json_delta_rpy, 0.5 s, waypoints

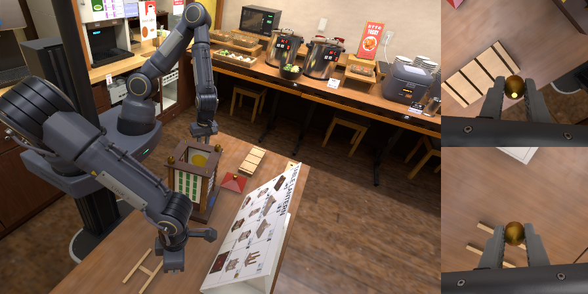R 547 -255 121, 0 0 -100, 57 -82 0, 23. L 347 234 118, 0 0 -100, -65 -76 0, 23. Base. Camera 733 -510 772, -30 74 -61, 89 45 11

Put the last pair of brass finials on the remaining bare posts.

{"right": {"position": {"x": -25.7, "y": 123.8, "z": 93.0}, "rotation": {"roll": 0.1, "pitch": 0.3, "yaw": 33.7}, "grip": 0.16}, "left": {"position": {"x": -11.9, "y": -55.7, "z": 102.7}, "rotation": {"roll": 0.0, "pitch": 0.2, "yaw": 34.0}, "grip": 0.16}, "base": {"forward": 0.0, "left": 0.2, "turn_left": 0.0}}
